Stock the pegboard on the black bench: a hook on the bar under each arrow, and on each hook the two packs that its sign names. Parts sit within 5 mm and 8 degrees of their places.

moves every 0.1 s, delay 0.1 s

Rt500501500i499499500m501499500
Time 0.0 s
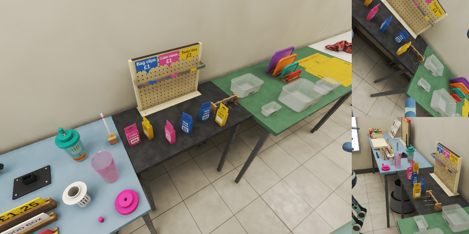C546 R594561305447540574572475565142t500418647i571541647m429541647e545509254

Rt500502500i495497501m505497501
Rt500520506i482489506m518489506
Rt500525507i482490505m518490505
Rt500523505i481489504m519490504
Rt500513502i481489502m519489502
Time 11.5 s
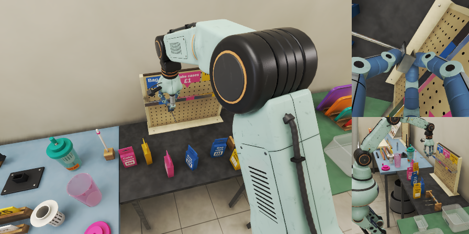C546 R489618384498600509478491597011t500479648i509506648m494506647e524534302

R483497524
R491498521
R495499516
R498499509
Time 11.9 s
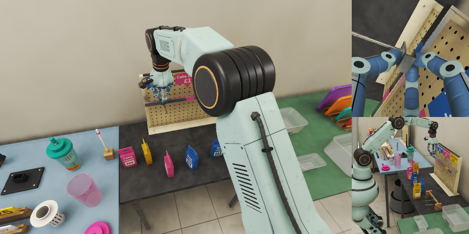C546 R484617393498600508478491597011t500479648i509506648m494506647e520543309

hold
hold
hold
R500504506500503501500
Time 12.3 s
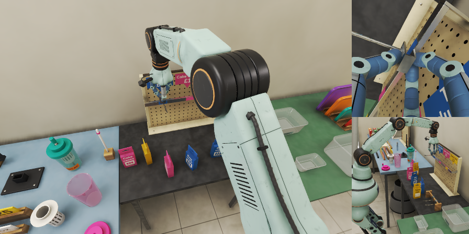C546 R484617394498600509478491597011t500479648i509506648m494506647e520544310

R500508512500505501500
R500510512499504501500
R500510508
R500511504500501500500
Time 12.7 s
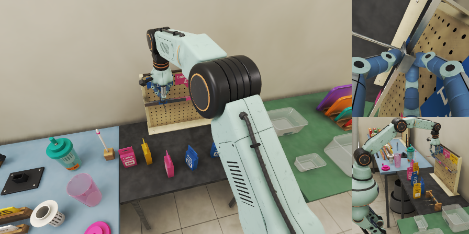C546 R484621398497600508483492598011t500479648i509506648m494506647e520549314

R500511501
R500511500
R500511500
R500507500
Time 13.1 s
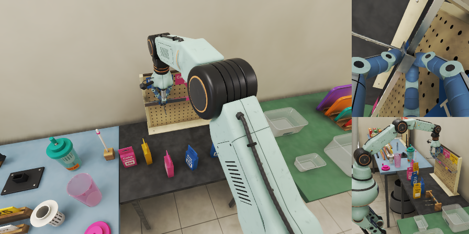C546 R484626399497600508484492598011t500479648i509506648m494506647e519550315

hold
hold
Rt500495499i499500500m496502500
Rt500496499i500499500
Rt500496499i500499500
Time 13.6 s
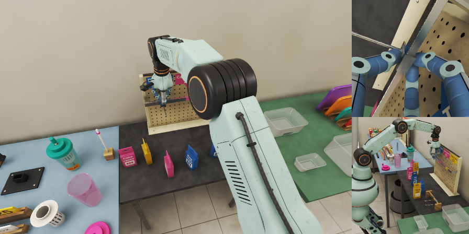C546 R484627399497600508484491598013t500477648i509506648m493507647e519550315

Rt500495499m496502500
Rt500493500m499501500
Rt500491500i501498499m500500501
Rt500493501m501499500
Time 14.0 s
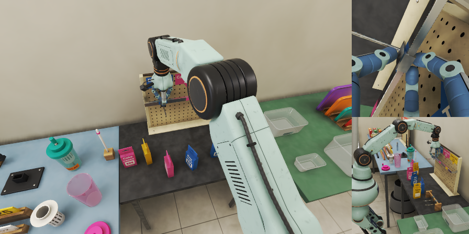C546 R484627399497600508484491598020t500470647i509506648m490509647e519550315

Ri501497499
hold
Ri500497500
Ri499497500
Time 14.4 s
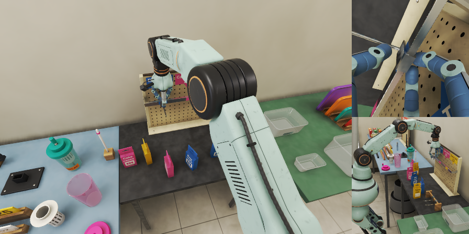C546 R484627399497600508484491598023t500465648i510506648m490508647e519550315

Ri498497500
R500498499
R500489500i498497499
R500480500
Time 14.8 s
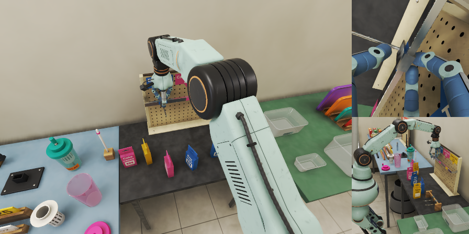C546 R484625399497600508484491598023t500465648i509505649m491508647e519550314

R502478493i498498498
R504483484t500501499i501501499
R508490473500499500500t500502499i503503500m499499500
R514497465t500502499i503503500m498499500
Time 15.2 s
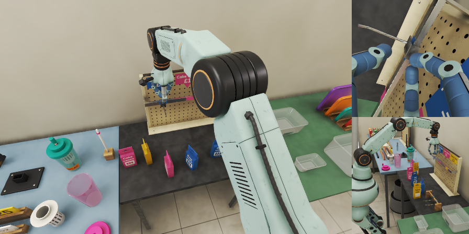C546 R485618394497600508484491598021t500465647i508504647m490508647e521545311

R525502465t500502500i503503500
R535507473500500500500
R543512485500499500500t500501500
R548515495500499499500
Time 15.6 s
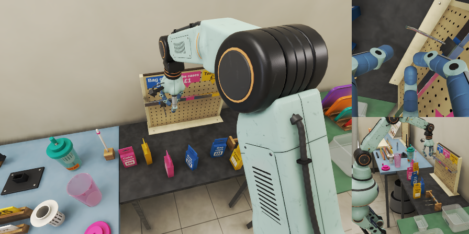C546 R500620381497600509482490598023t500468647i511507647m489507647e530529298

R550516500
R551516501
R552516501500499500500
R551516500
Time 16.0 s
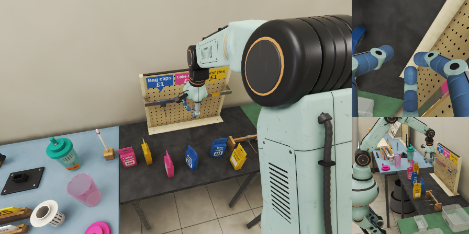C546 R522627381497599509481490598023t500468647i512507647m489507647e538527298

R551516500
R552517501500500499500
R551516501501499499500
R552517500
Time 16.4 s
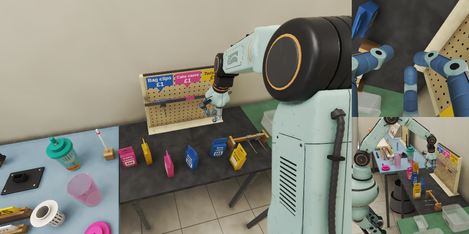C546 R544635381497599510480490598023t500468647i512507647m489507647e546528300

R552516501
R552516501
R551516501500499499500
R551517500
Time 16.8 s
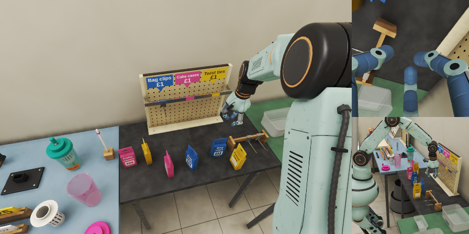C546 R567642381497599510480489597023t500468647i512507647m489507647e555532303

R550520500
R547523500501500499500
R535529500501499499500
R523534500
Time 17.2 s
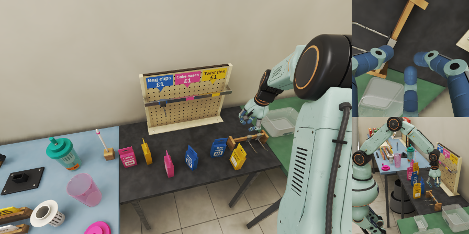C546 R586652381497599511478489597023t500468647i512507647m489507647e565538309

R512534500
R504530500
R501524499
R500519499
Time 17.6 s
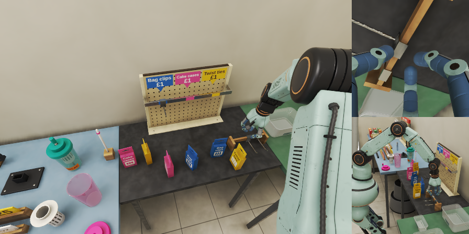C546 R590665381497599511478489597023t500468647i512507647m489507647e568545314

R500515498
R500511496
R501506497
hold
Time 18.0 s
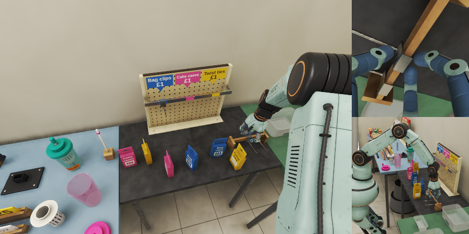C546 R590670380498599511478489597023t500468647i512507647m489507647e569547316

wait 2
Rt500504502i496498500m503498500
hold
Rt500505501i496498500m504497500
Rt500508499
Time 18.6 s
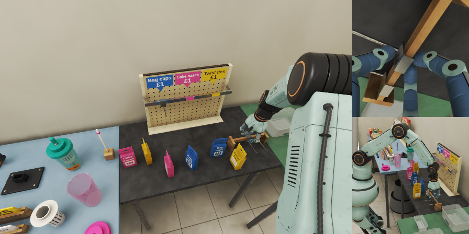C546 R590670380498599511478489597018t500471649i509506647m491506647e569547315

Rt500509499i498498500
Rt500509499m503498499
Rt500509498i498498499m504497498
Rt500511497i498497498m504495498
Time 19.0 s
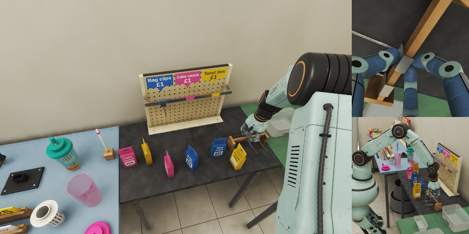C546 R590670380498599511478489597011t500478649i508505648m493505647e569547316

Rt500513495m505494496
Rt500515494i499495498
Ri498494497m503493496
Rt500515494i498493497m503492497
R499498501
R499490501
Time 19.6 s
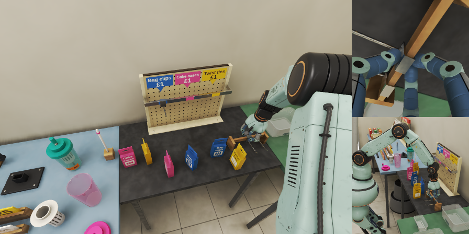C546 R590670379498599511478489597011t500478649i508505647m493505647e569547315

R499480501
R499470501
R496464502
R486463504
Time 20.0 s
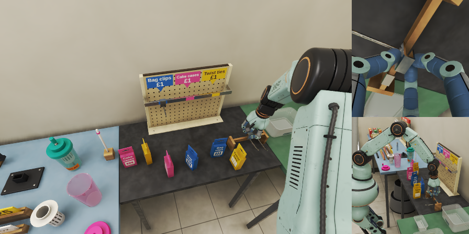C546 R589661380498599511478489597010t500479649i508505647m493505647e567541311

R475465504
R463471505
R455475507
R451476508499500500500
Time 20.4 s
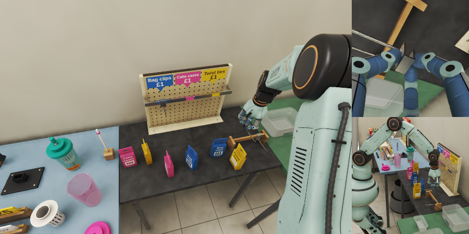C546 R577647382498599511478489597010t500479649i508505647m493505647e558534306

R450476507
R450477507
R449476508
R450477508
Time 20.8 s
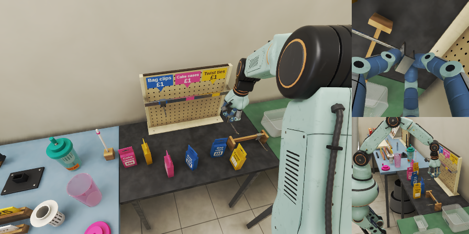C546 R555636385498599510478490597010t500479649i508505647m493505647e549531303

R450477508499499500500
R451477507
R452477508
R454479512
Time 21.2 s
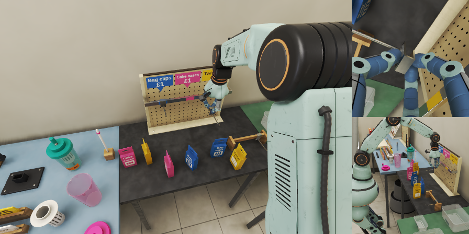C546 R533626388499600509478491597010t500479649i508505647m493505647e541531303

R459482518
R469487524499500501500
R479492526
R490497522
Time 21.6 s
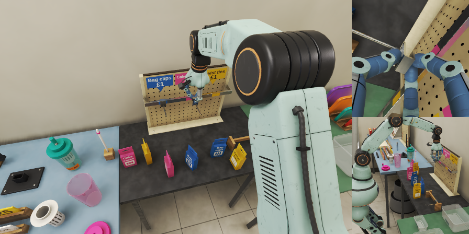C546 R518619397498600508478492597010t500479649i508505647m493505647e535538310

R495498517
R498499509
R499500503
hold
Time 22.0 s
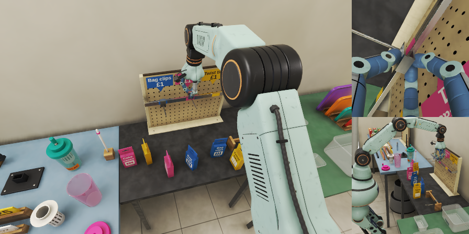C546 R515618403498600508478492597010t500479649i508505647m493505647e534543313

hold
R499503506500501499500
R499506510
R499509509
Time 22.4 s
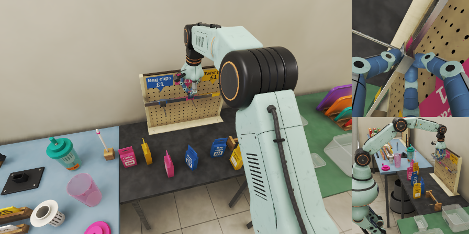C546 R515620405499600508478492597010t500479649i508505647m493505647e533546316

R500509504
R500510501501500500500
R500511500
R499511500
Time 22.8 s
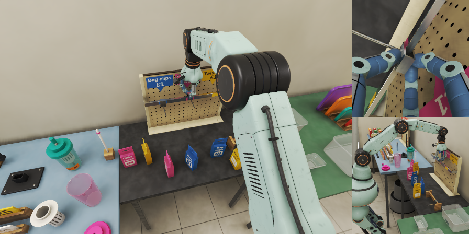C546 R515624406499600509478491597010t500479649i508505647m493505647e533547317

R500510500
R500506500
hold
hold
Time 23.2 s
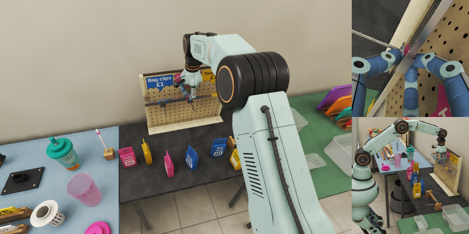C546 R515627406499600509478491597010t500479649i508505647m493505647e533547317

Rt500497499i504502500m496502500
Rt500496499
Rt500496499
Rt500495498i504502500m496502500
Rt500493499i501500500m499500500
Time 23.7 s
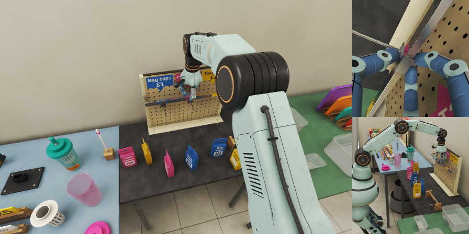C546 R515627406499600509478491597019t500474647i512508647m489508647e533547317

Rt500492500
Ri499499500
Rt500498500m500499500
hold
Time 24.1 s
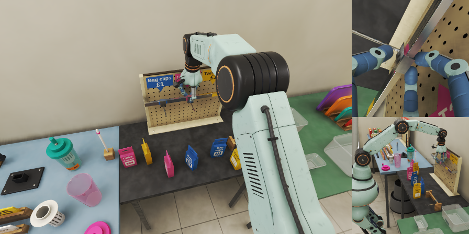C546 R515627406499600509478491597024t500467647i512507647m489507647e533547317

Rt500501500
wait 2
R500489501
R500479500
R501478494
R503483486
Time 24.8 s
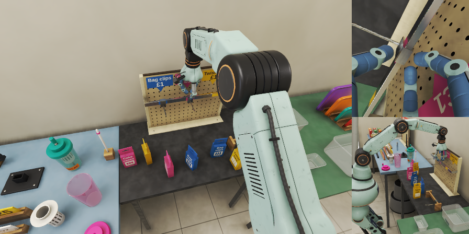C546 R515620405499600509478491597024t500468647i512507647m488507647e533545315

R508490475
R513496466
R522502465
R531507470
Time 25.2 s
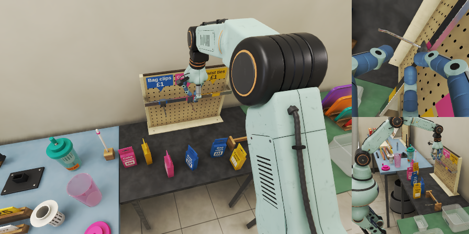C546 R521618392499600510478490597024t500468647i512507647m488507647e537533304

R540513482
R545517492500500500500
R548519497
R549519498
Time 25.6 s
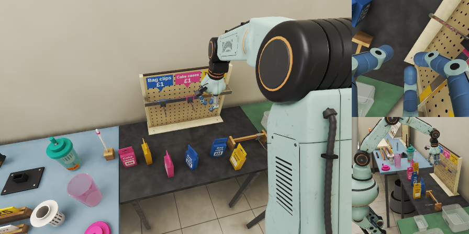C546 R540625387498599510479490597024t500468647i512507647m488507647e544529301

R550519498
R550519498
R548519499
R548519498
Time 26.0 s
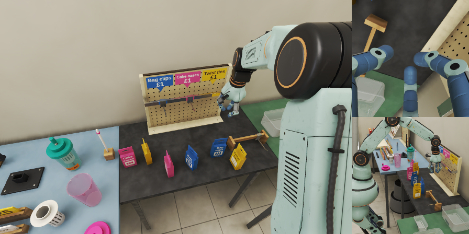C546 R561633386498600510479490597024t500468647i512507647m488507647e552531303

R549519498
R548518498501500500500
R549519498
R549519498
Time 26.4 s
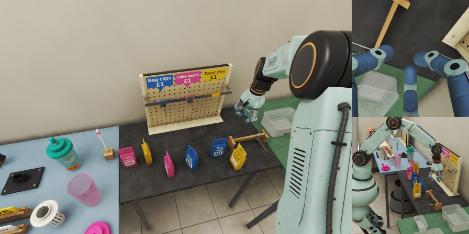C546 R583641385498599510478489597024t500468647i511507647m488507647e562535307

R546523498
R542527499
R532533499
R521536499
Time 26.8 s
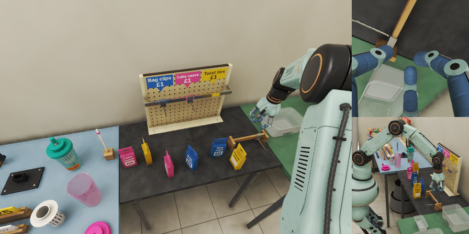C546 R600653384498599510478489597024t500468647i511507647m488507647e572543312

R510533499
R503528499501500500500
R500523499
R500519499
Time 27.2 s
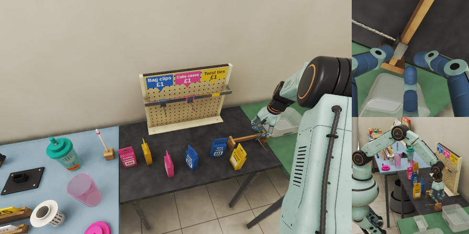C546 R603666384498599511478489597024t500468647i511507647m488507647e575550316

R500514498
R500511497
R500506497
hold
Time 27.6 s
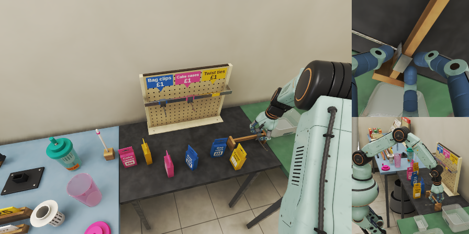C546 R603671383498599511478489597024t500468647i511507647m488507647e576552317

hold
Rt500507500i497498500m504498500
Rt500504502
Rt500504501i497498500m504497499
Rt500506501i497498500
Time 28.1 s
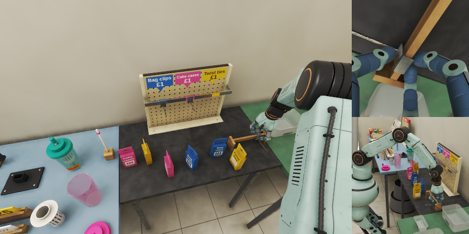C546 R603671383498599511478489597017t500472648i509506647m491505647e576552317

Rt500508500
Rt500508499m502498500
Rt500510497
Rt500513496i498498499m503497499
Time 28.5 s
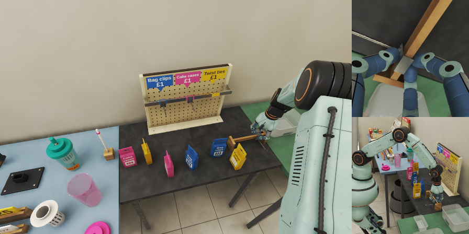C546 R603671383498599511478489597012t500476649i508505647m492505647e576552317

Rt500514495i497496498m504496498
Rt500515494i497495497m504495497
Ri497494497m503494497
Rt500515493i497493497m502493497
R500498501
R500490501
R500481502
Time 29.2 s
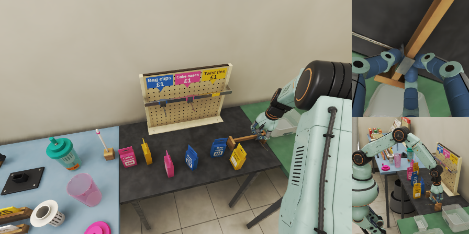C546 R603670382498599511478489597011t500479648i507506647m493506647e575551316

R499471502
R496464502
R488461505
R478462507499500500500
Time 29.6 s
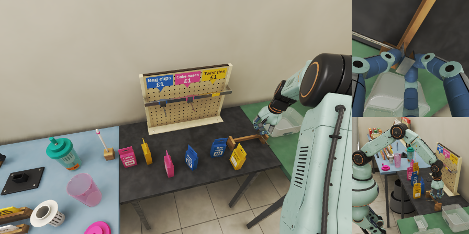C546 R602657383498599511478489597010t500479648i507506647m493506647e572544312

R467465509
R459470511
R456472512
R456472512
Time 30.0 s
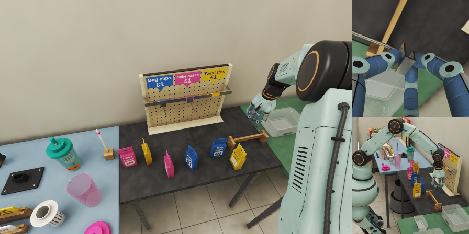C546 R587643387498599510478489597010t500479648i507506647m493506647e563538309

R456472512499499500500
R456472512
R456473512
R457473513
